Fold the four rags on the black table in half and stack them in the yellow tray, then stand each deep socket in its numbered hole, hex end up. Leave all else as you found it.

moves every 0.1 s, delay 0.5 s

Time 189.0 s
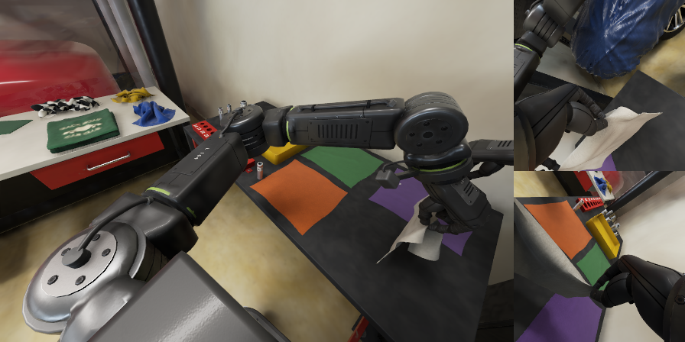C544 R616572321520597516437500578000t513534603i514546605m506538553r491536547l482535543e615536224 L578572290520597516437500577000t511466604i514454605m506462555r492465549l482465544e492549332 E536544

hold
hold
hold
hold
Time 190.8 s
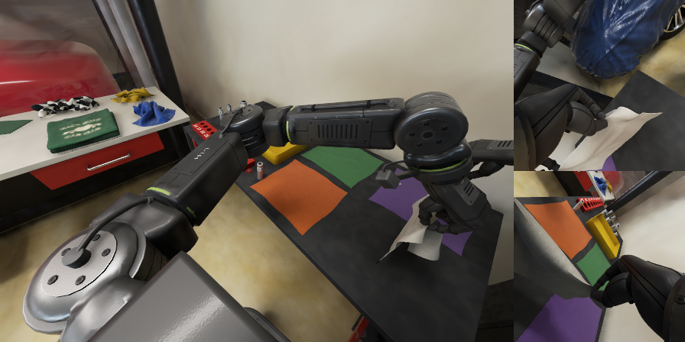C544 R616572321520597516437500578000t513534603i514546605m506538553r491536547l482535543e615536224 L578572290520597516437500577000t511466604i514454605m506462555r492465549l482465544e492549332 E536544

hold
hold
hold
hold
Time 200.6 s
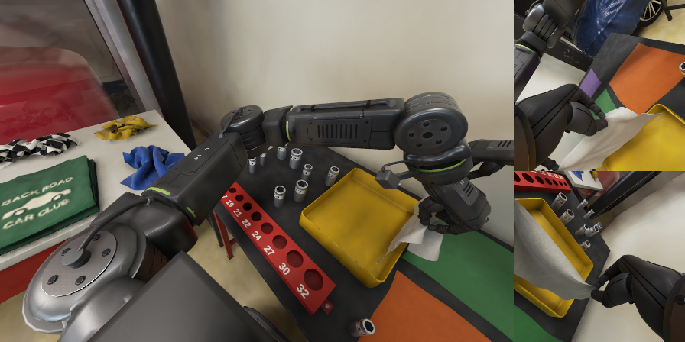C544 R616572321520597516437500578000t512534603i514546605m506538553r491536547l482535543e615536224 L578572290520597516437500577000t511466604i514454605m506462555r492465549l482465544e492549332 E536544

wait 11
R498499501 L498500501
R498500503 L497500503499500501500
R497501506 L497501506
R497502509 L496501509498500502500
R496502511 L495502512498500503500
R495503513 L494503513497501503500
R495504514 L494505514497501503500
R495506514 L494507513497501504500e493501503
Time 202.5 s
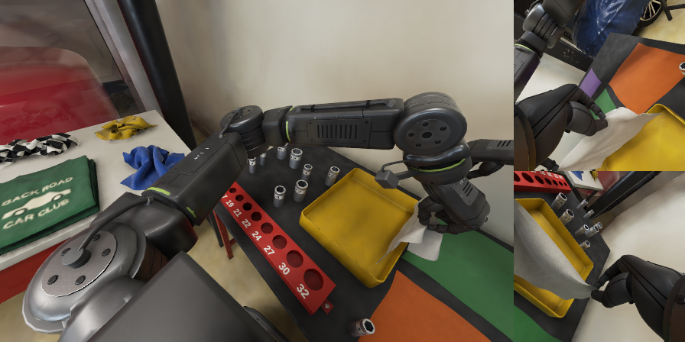C544 R616572321520597516437500578000t512534603i514546605m506538553r491536547l482535543e615536224 L578572290520597516437500577000t511466604i514454605m506462555r492465549l482465544e492550333 E536544

R496508512 L495509512497500505500e495497502
R497510510 L497509510496500505500e497495501
R498511507 L498511507496500506500
R499512505 L499512506495500506500
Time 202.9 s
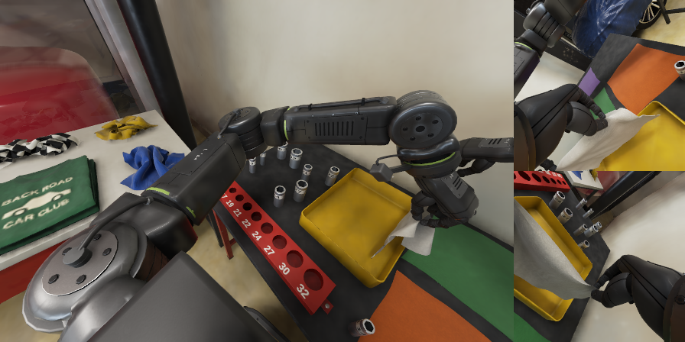C544 R615573324520597516437500578000t512534603i514546605m506538553r491536547l482535543e614537228 L577573293517598514437500577000t511466604i514454605m506462555r492465549l482465544e491551333 E536544

R499513503 L499514504495500506500
R499514502 L499514503495500506500e505505498
R499514502 L499514502496500506500e504501498
R499512502 L500512501496500505500e504498498
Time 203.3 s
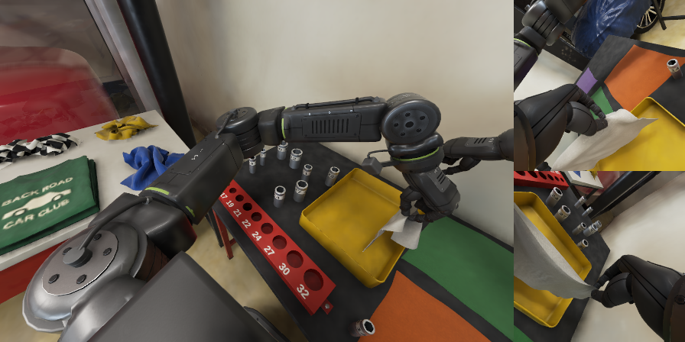C544 R614575328520597516437500578000t512534603i514546605m506538553r491536547l482535543e613538232 L575575297513599511437500578000t511466604i514454605m506462555r492465549l482465544e489551334 E536544

R499510501 L500510501497500504500e505499498
R499507500 L500507501497500503500
R499505500
hold
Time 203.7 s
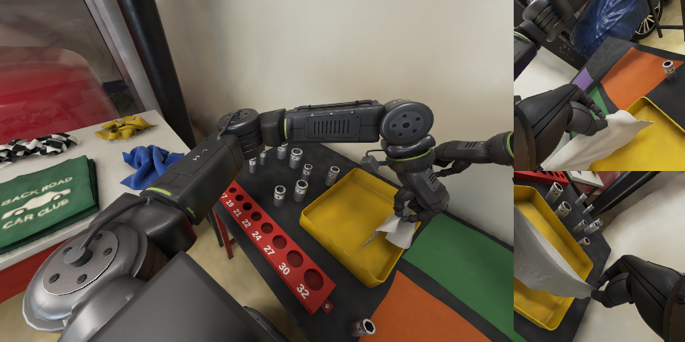C544 R614579330520597516437500578000t512534603i514546605m506538553r491536547l482535543e613540233 L575579299507600505437500578000t511466604i514454605m506462555r492465549l482465544e490552333 E536544

hold
hold
hold
hold
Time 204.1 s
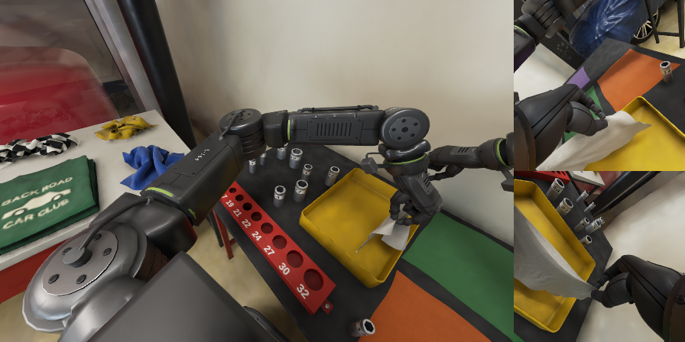C544 R614583331520597516437500578000t512534603i514546605m506538553r491536547l482535543e613542233 L575583299501600501437500578000t511466604i514454605m506462555r492465549l482465544e491552333 E536544

hold
hold
hold
R500499499 L499501499
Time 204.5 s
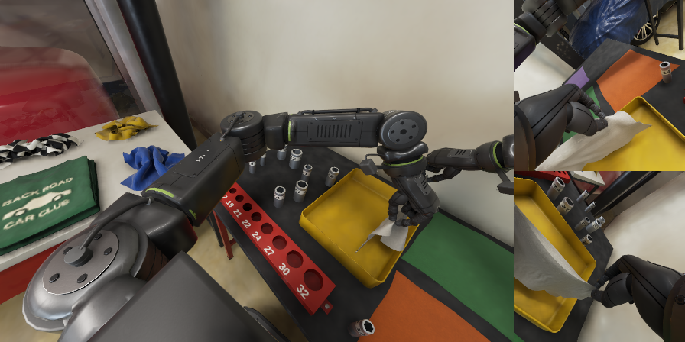C544 R614584331520597516437500578000t512534603i514546605m506538553r491536547l482535543e613542234 L575584299500600500437500578000t511466604i514454605m506462555r492465549l482465544e491552333 E536544

R500500498 L499502498501500499500
R501501497 L500504497
R501502496500500499500 L501505496502500498500
R502503495 L502507495
R503504494 L503508494502500498500
R504505493 L503509494502500497500
R504506493 L503509493502500497500
R503506494 L502510494502500497500
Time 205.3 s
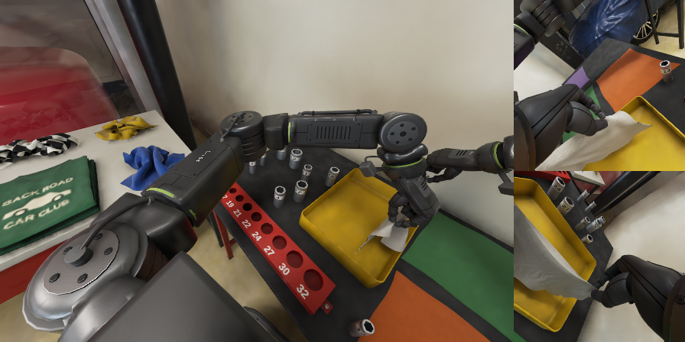C544 R615585331520597516437500578000t512534603i514546605m506538553r491536547l482535543e613542233 L575585299501600500437500578000t511466604i514454605m506462555r492465549l482465544e491553333 E536544

R501507496 L501511495502500497500
R500507498 L500511497502500498500
R499508500 L498511500502500498500
R497508502 L496510502
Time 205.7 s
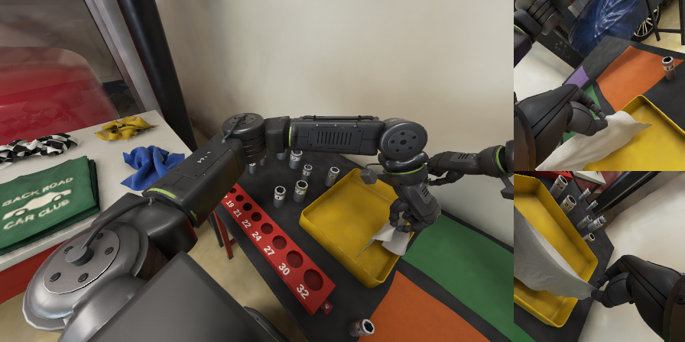C544 R616586329521597516437500578000t512534603i514546605m506538553r491536547l482535543e614543232 L577588297503600503437500578000t511466604i514454605m506462555r492465549l482465544e492554333 E536544

R495508504 L495509504
R494508505 L494508505
R494508506 L494508506
R494509506 L493508506
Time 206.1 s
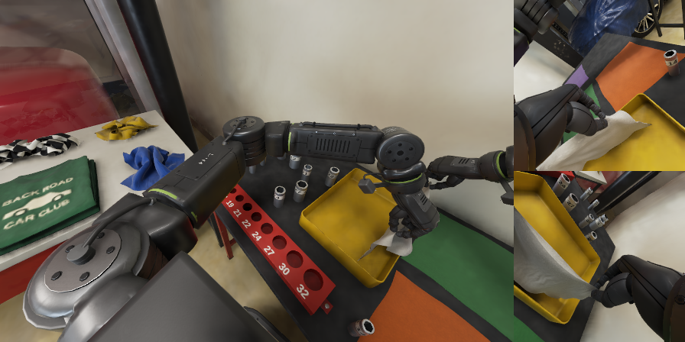C544 R617589328521597516437500578000t512534603i514546605m506538553r491536547l482535543e614544231 L578591296506600505437500578000t511466604i514454605m506462555r492465549l482465544e492555333 E536544

R494509506 L493508506
R494508505 L493508506
R494508505 L494508506
R494508506 L494508506
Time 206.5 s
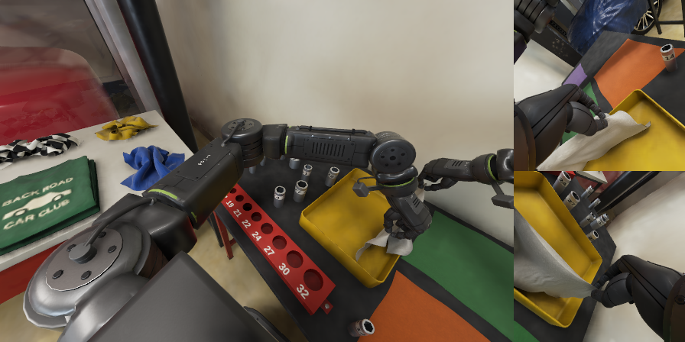C544 R616591329520597516437500578000t512534603i514546605m506538553r491536547l482535543e614546232 L577594297507600506437500578000t511466604i514454605m506462555r492465549l482465544e490557333 E536544

R494508506 L494507506
R494508506e495501508 L494507505
R494507504e496500507 L495506505e494500502
R495505503e497501506 L495505503e495500502
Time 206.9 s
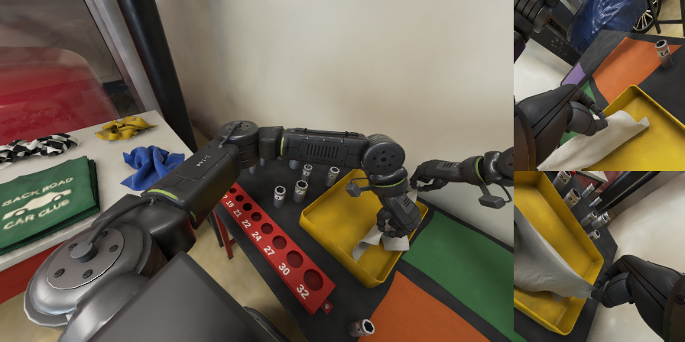C544 R614594331520597516437500578000t512534603i514546605m506538553r491536547l482535543e613547233 L575597299507600506437500578000t511466604i514454605m506462555r492465549l482465544e488559334 E536544

R496503503 L496502503
hold
hold
L499500500
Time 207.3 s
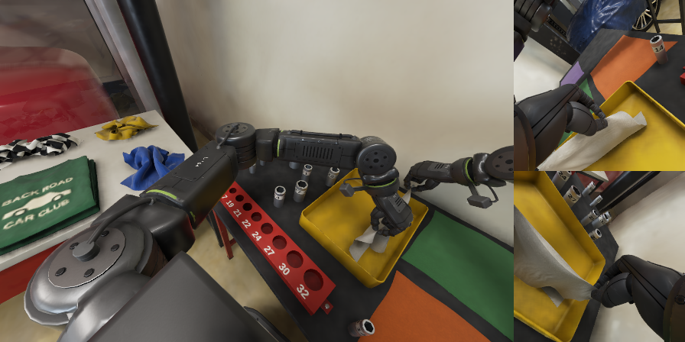C544 R613597333520597516437500578000t512534603i514546605m506538553r491536547l482535543e613548235 L573599301507600506437500578000t511466604i514454605m506462555r492465549l482465544e486560335 E536544

hold
hold
hold
hold
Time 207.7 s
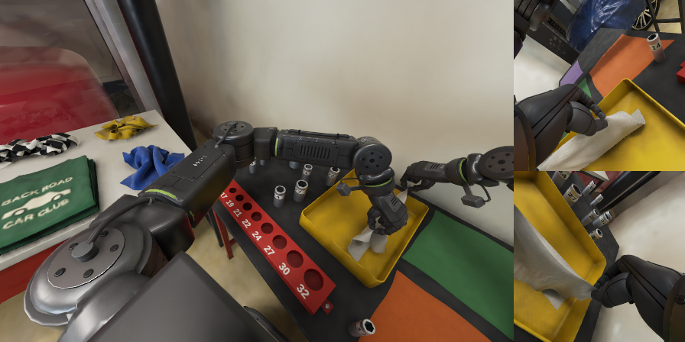C544 R612598334521597516437500578000t512534603i514546605m506538553r491536547l482535543e612548237 L573600302507600506437500578000t511466604i514454605m506462555r492465549l482465544e485560335 E536544

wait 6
R499497499 L499498499
R500494498 L500496498
R500490497 L500494498
R500487496 L501491497
R500484496 L501489497
R500481496 L501487497
R500479496 L501486497
R500478496 L501487497
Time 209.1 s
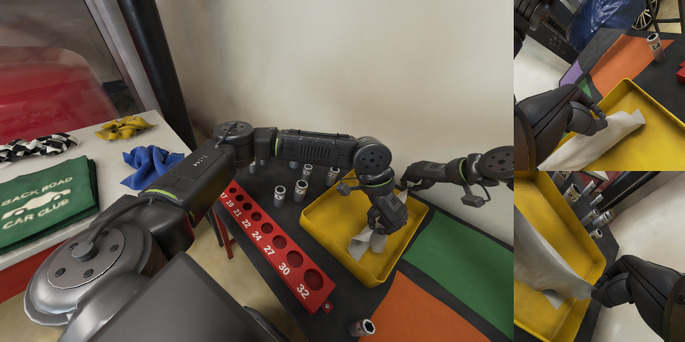C544 R612598334521597516437500578000t512534603i514546605m506538553r491536547l482535543e612548237 L573600302506600506437500578000t511466604i514454605m506462555r492465549l482465544e485559335 E536544

R499478496 L501488497
R499478496 L501490497
R499478496 L501491498
R499478496 L501491498
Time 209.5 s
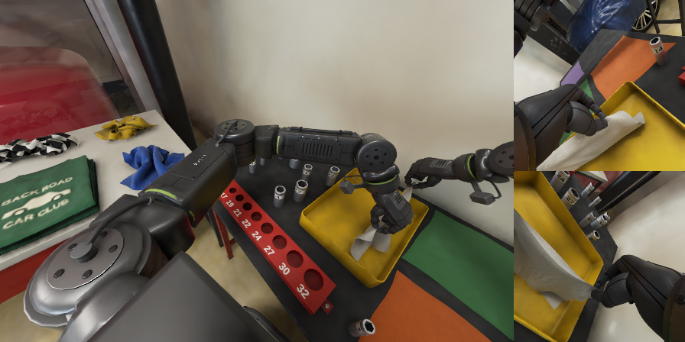C544 R612593333521596516437500578000t512534603i514546605m506538553r491536547l482535543e612546236 L573597302506600506437500578000t511466604i514454605m506462555r492465549l482465544e486558335 E536544

R498477497e498489500 L500491498
R497478497e498489500 L500491498500499499500
R497478498e497489501 L499491499
R497478498e497491501 L499491500
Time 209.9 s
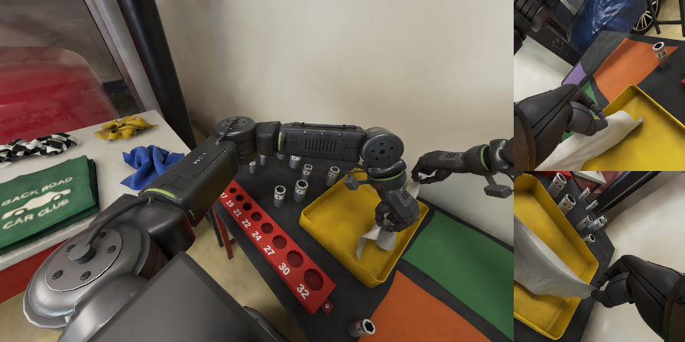C544 R613587332521597516437500578000t512534603i514546605m506538553r491536547l482535543e613543234 L574593301506600506437500578000t511466604i514454605m506462555r492465549l482465544e487556335 E536544

R497480498e497492502 L499492500500500500500
R497482498e497492501 L500493500
R498485498 L500495499
R498489498 L499496499
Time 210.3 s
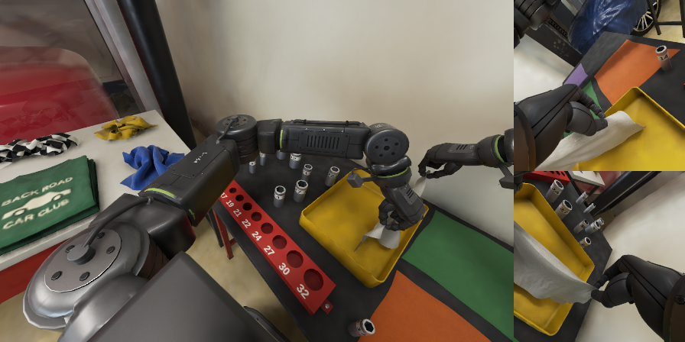C544 R612580331521597516437500578000t512534603i514546605m506538553r491536547l482535543e612540234 L574591301507600506437500578000t511466604i514454605m506462555r492465549l482465544e487555335 E536544

R499492499
hold
hold
hold
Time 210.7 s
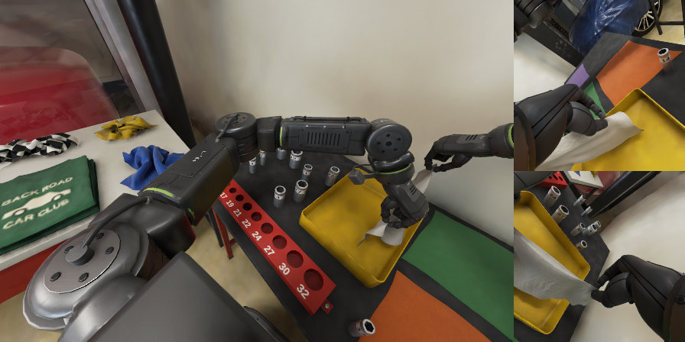C544 R612574331521596516437500578000t512534603i514546605m506538553r491536547l482535543e612537233 L575588301507600506437500578000t511466604i514454605m506462555r492465549l482465544e487554335 E536544

hold
hold
hold
hold
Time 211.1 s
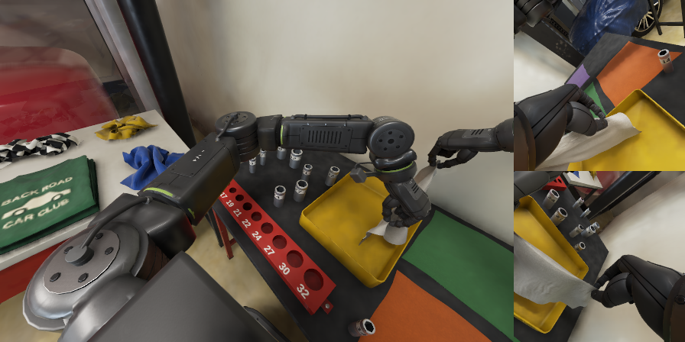C544 R612571330521597516437500578000t512534603i514546605m506538553r491536547l482535543e611535233 L575587301507600506437500578000t511466604i514454605m506462555r492465549l482465544e488554334 E536544

hold
hold
hold
hold
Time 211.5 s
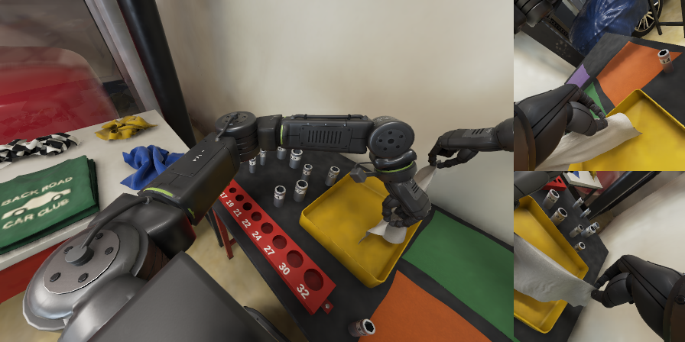C544 R612571330521597516437500578000t512534603i514546605m506538553r491536547l482535543e611535233 L575587301507600506437500578000t511466604i514454605m506462555r492465549l482465544e487553334 E536544

hold
hold
R497500501 L498499501
R496502503 L496499503
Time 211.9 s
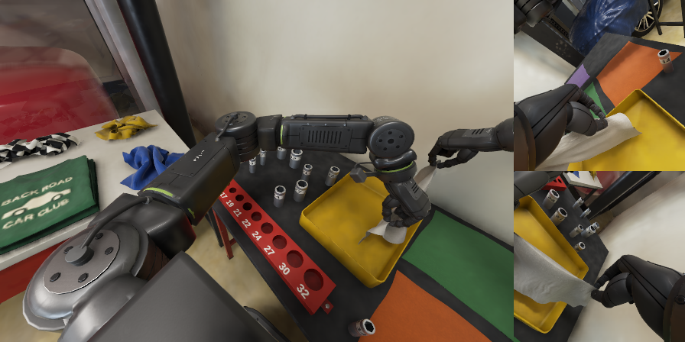C544 R612571330521597516437500578000t512534603i514546605m506538553r491536547l482535543e611535233 L575587301507600506437500578000t511466604i514454605m506462555r492465549l482465544e487554334 E536544

R494503506 L494498505
R493505508 L492497507
R491506510 L490496509
R490507512501500500500 L489496511
R489508514 L488495513
R488508514 L488495513
R488509514 L487495514
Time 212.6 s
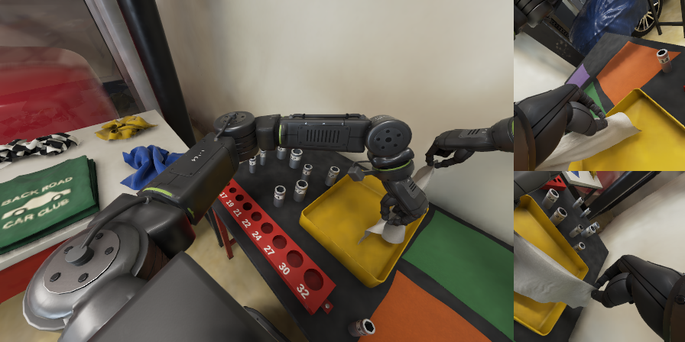C544 R611572332521597516437500578000t512534603i514546605m506538553r491536547l482535543e611535234 L574587302507600506437500578000t511466604i514454605m506462555r492465549l482465544e487554335 E536544

R489509514 L487495513e488498504
R489509514 L487495513e488498504
R489508514 L487495513e489498504
R489509514 L488495513e489500503
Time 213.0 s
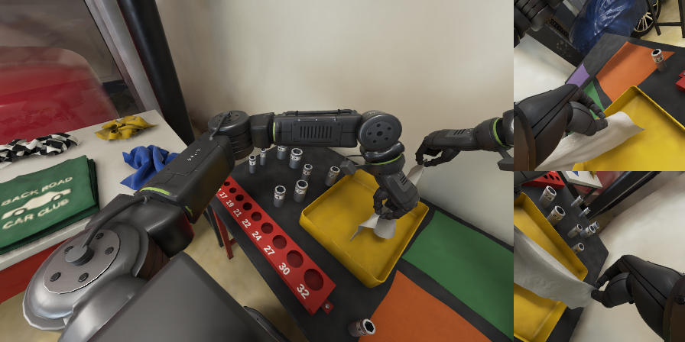C544 R608574336520596517437500578000t512534603i514546605m506538553r491536547l482535543e610537237 L571586305507600506437500578000t511466604i514454605m506462555r492465549l482465544e484554336 E536544

R488509514 L488496513e489500503
R488509514 L488496513e489500503
R488508514 L487497513e489501503
R489508514 L487498513e489501503
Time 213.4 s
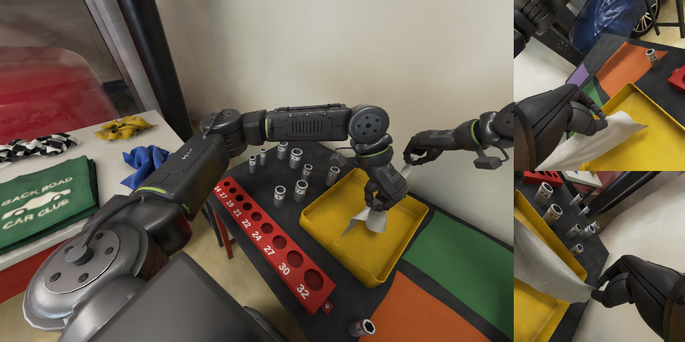C544 R605577340520596517437500578000t512534603i514546605m506538553r491536547l482535543e608538242 L567585309507600506437500578000t511466604i514454605m506462555r492465549l482465544e480553337 E536544

R488508514 L487500513e489501503
R488508514 L488502514e489501503
R488508514 L488503513e489498502
R488507514 L488505514
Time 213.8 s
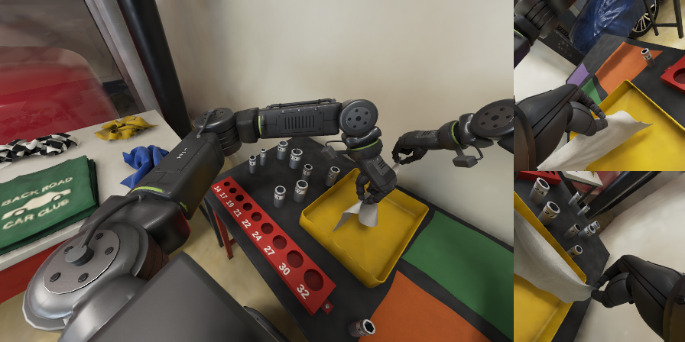C544 R602581345520597517437500578000t512534603i514546605m506538553r491536547l482535543e605540246 L563584314507600506437500578000t511466604i514454605m506462555r492465549l482465544e476553338 E536544

R488507514 L488506513
R487508513 L488508513
R488509512 L488509513e490500502
R490511509 L491511510e492500501
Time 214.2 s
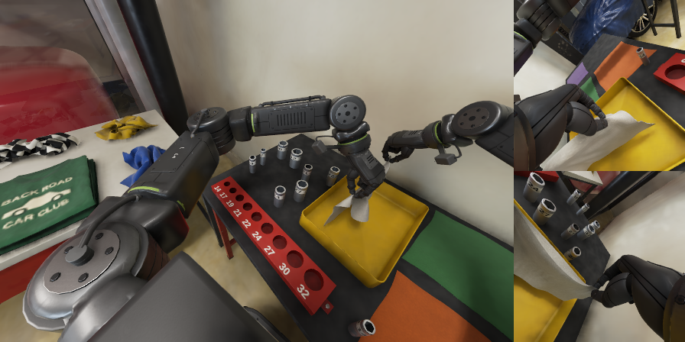C544 R598583350520597517437500578000t512534603i514546605m506538553r491536547l482535543e601541251 L560584318507600506437500578000t511466604i514454605m506462555r492465549l482465544e472553339 E536544

R494514506 L494514506
R499515500 L499515500
R503516495 L503516495
R506515490 L506516491
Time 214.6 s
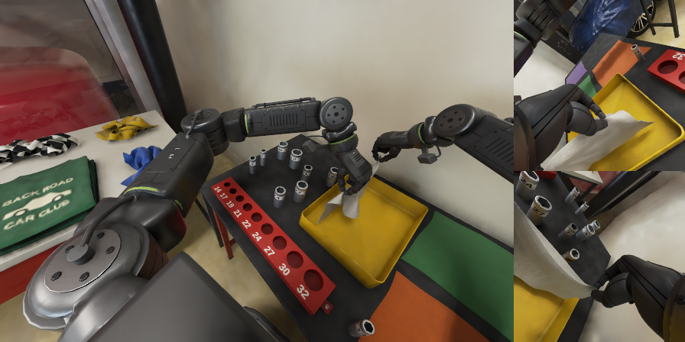C544 R595587354520597516437500578000t512534603i514546605m506538553r491536547l482535543e597544256 L556587323507600505437500578000t511466604i514454605m506462555r492465549l482465544e468554339 E536544

R508515488 L508515489
R508515487 L508514488
R508514487e509504492 L508514488
R509514487 L509514487501500501500
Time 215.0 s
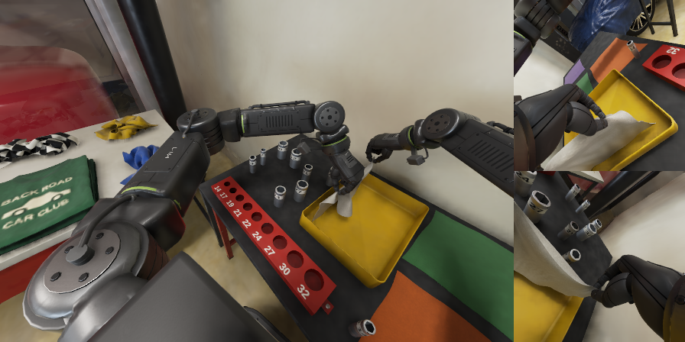C544 R593590356520596517437500578000t512534603i514546605m506538553r491536547l482535543e595546258 L554590325507600506437500578000t511466604i514454605m506462555r492465549l482465544e465554340 E536544

R509513487 L509514487502500502500
R509513487 L510513486503500502500
R509513487 L509513487503500502500
R509513487 L509513486503500502500
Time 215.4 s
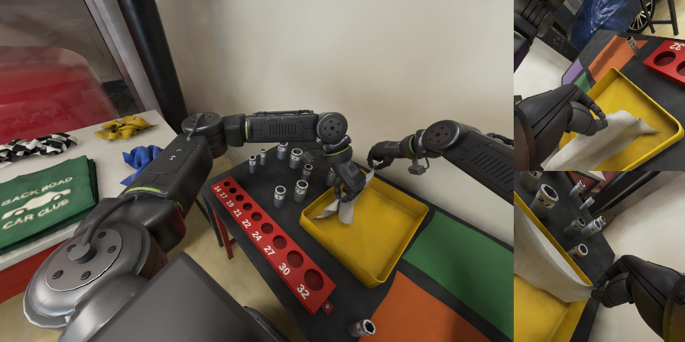C544 R595595353521596517437500578000t512534603i514546605m506538553r491536547l482535543e598548256 L557595322507600506437500578000t511466604i514454605m506462555r492465549l482465544e467556339 E536544

R509514487 L509513487503500502500
R509514487 L509513487503500502500
R509513487 L509513487503500502500
R508511488 L508512488
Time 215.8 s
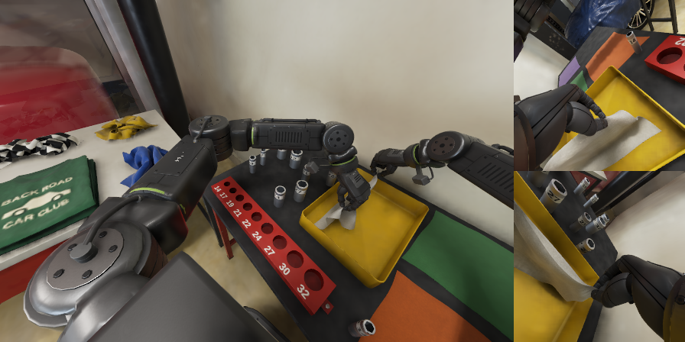C544 R598600350521596517437500578000t512534603i514546605m506538553r491536547l482535543e601549252 L560600318505600508437497578000t511466604i514454605m506462555r492465549l482465544e471558339 E536544

R506510489 L507510489502500501500
R505508491 L506508491502500501500
R504506493 L504506493
hold
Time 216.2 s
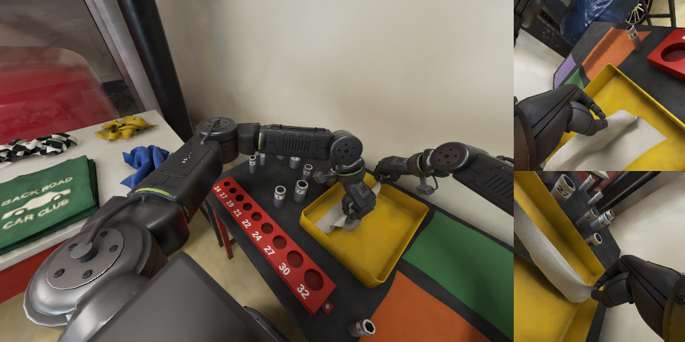C544 R601604346521596517437500578000t512534603i514546605m506538553r491536547l482535543e604551249 L563604315502599511437493578000t511466604i514454605m506462555r492465549l482465544e475559338 E536544

hold
L500500498
hold
hold
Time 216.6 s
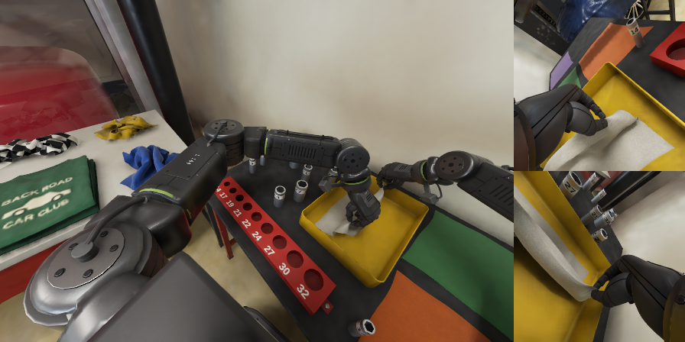C544 R603607343520596517437500578000t512534603i514546605m506538553r491536547l482535543e606553246 L565607312501599513437491577000t511466604i514454605m506462555r492465549l482465544e479560337 E536544

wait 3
R500500498 L500500499
R501501497 L501501497
R502502495 L502502496501500501500
R503503494 L503503494
R504504492 L504504493
R505505491 L505505491501500501500
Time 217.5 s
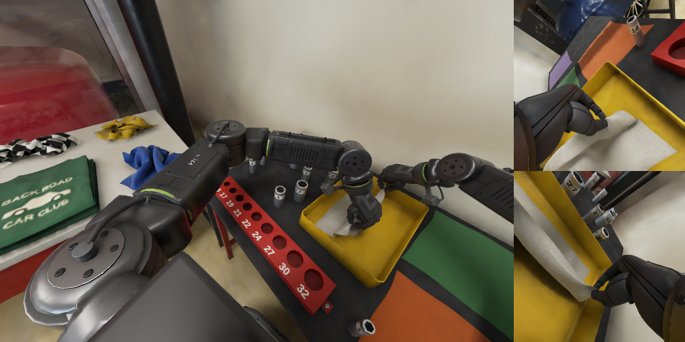C544 R604608343520596517437500578000t512534603i514546605m506538553r491536547l482535543e607553245 L566608311501599513437490577000t511466604i514454605m506462555r492465549l482465544e480560337 E536544

R506506490499500501500 L506506490502501501500
R507506490 L507506490
R507506490 L507506490502500501500
R507506490 L506506490502500501500
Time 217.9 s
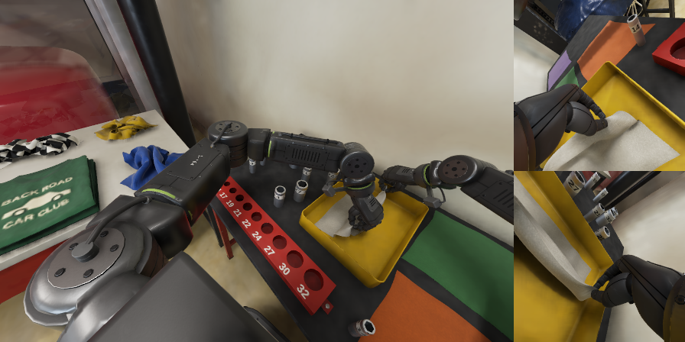C544 R605609341520596517437500578000t512534603i514546605m506538553r491536547l482535543e608554244 L566609310500599514437489577000t511466604i514454605m506462555r492465549l482465544e481560336 E536544

R507506490 L506506490
R507506490e503500494 L506506490502500501500
R506506490e503501495 L507506490
R506506490 L507506490501500501500
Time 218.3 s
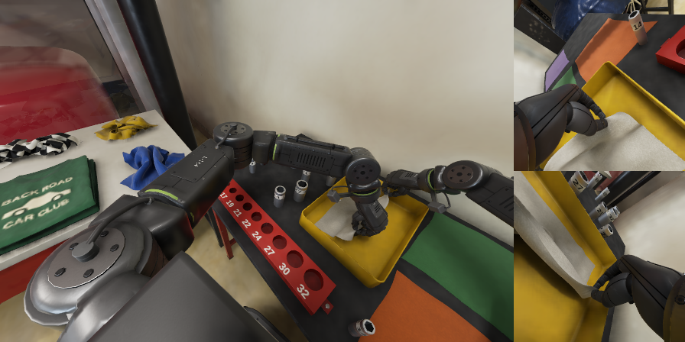C544 R607611339520597516437500578000t512534603i514546605m506538553r491536547l482535543e609555242 L568611307499599515438487578000t511466604i514454605m506462555r492465549l482465544e484560335 E536544

R506505491 L506505491501500501500
R505505492 L505505492501500501500
R504503493 L503504493501500501500
R502502495 L502503495
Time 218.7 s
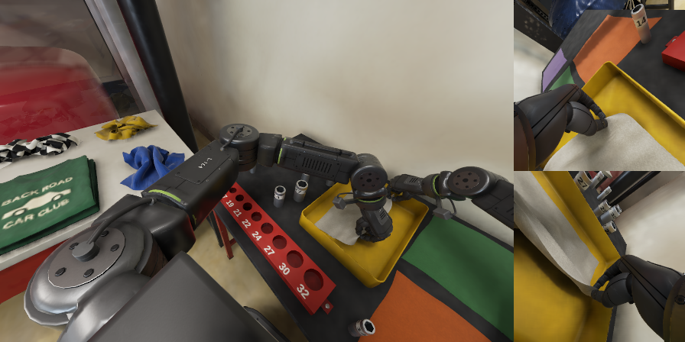C544 R609613336519597516437500578000t512534603i514546605m506538553r491536547l482535543e610556240 L570613305498599517438485577000t511466604i514454605m506462555r492465549l482465544e487561334 E536544

R501501496 L501501496501500500500
hold
hold
hold
